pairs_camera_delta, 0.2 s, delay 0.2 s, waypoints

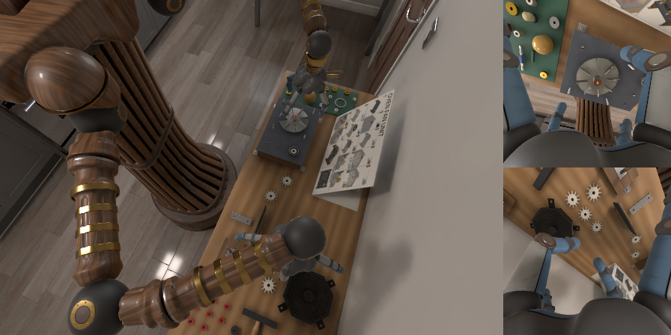R 108 250 764, 2 41 91, 32 -87 38, 44, tips 0 -32 179, 146 0 157, 0 32 179, -146 0 157. L 225 -283 1096, 3 40 92, 68 66 -31, 153, tips 0 89 179, 146 0 158, 0 -84 179, -141 0 162. Base. Camera 1938, -2 -41 -91

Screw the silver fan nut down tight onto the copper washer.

R: position x=+0 y=+0 z=+0 rotation rx=+0.0 ry=-0.1 rz=+0.2 grip=-1 thumb thumb_x=+0 thumb_y=+1 thumb_z=+0 index index_x=+0 index_y=+0 index_z=+0 middle middle_x=+0 middle_y=-1 middle_z=+0 ring ring_x=+0 ring_y=+0 ring_z=+0 | L: position x=+34 y=-24 z=+7 rotation rx=+0.9 ry=-2.8 rz=-8.6 grip=-29 thumb thumb_x=+0 thumb_y=-12 thumb_z=+0 index index_x=+0 index_y=+0 index_z=+1 middle middle_x=+0 middle_y=+19 middle_z=+0 ring ring_x=-5 ring_y=+0 ring_z=-5 | base forward=+0 left=+0 turn_left=+0.0
